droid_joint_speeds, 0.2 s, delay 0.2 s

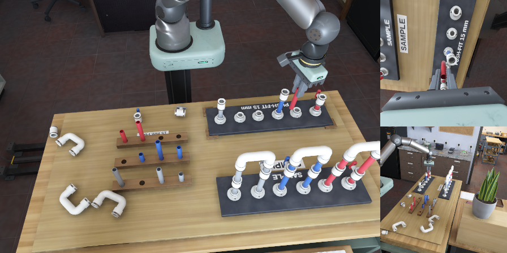R joints -40 35 0 82 0 64 116, 489 378 160, 0 0 -100, -97 -24 0, 13. Torso joints 527. Base. Camera 1077 13 803, -60 2 -80, 8 100 -4

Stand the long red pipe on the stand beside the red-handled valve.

[-0.04, 0.06, 0.00, 0.01, -0.02, -0.09, 0.02, 1.00, 0.000, 0.000, 0.000, 0.00]
